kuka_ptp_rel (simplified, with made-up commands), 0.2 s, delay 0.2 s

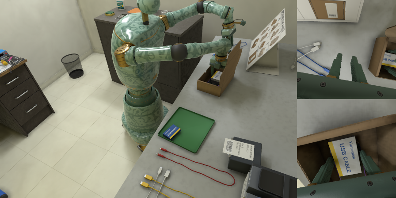R joints 115 -8 -111 54 -97 94 -52, 590 57 29, -1 0 -100, 99 -15 -1, 63. L joints 121 47 -95 95 123 -102 71, 610 249 144, 26 -4 -97, -15 -99 0, 22. Torso joints 191. Base. Camera 782 -1042 814, -42 62 -66, 87 48 -11

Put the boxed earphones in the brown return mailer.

R: PTP_REL {A1 4.15, A2 1.38, A3 0.88, A4 1.36, A5 1.17, A6 3.43, A7 -1.82}
L: PTP_REL {A1 -0.01, A2 -0.08, A3 -0.01, A4 -0.06, A5 -0.01, A6 -0.01, A7 0.02}
